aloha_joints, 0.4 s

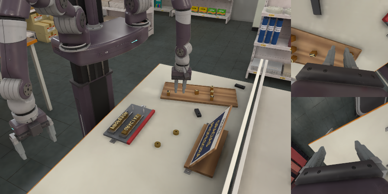R joints 55 50 3 104 0 23 -55, 294 -521 173, -1 1 -100, 0 100 1, 94. L joints 3 25 72 78 7 6 120, 341 198 65, -1 -1 -100, -78 -63 1, 29. Torso joints 889. Base. Camera 945 -686 751, -57 59 -57, 73 69 -2
[0.048, 0.429, 1.256, 1.357, 0.114, 0.108, 2.089, 0.31, 0.959, 0.868, 0.055, 1.818, 0.001, 0.409, -0.961, 1.00, 0.889, 0.000, 0.000, 0.000]

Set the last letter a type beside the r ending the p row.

[0.312, 0.556, 1.155, 1.221, 0.007, 0.214, 2.053, 0.31, 0.959, 0.875, 0.043, 1.824, 0.000, 0.407, -0.960, 1.00, 0.889, 0.000, 0.000, 0.000]
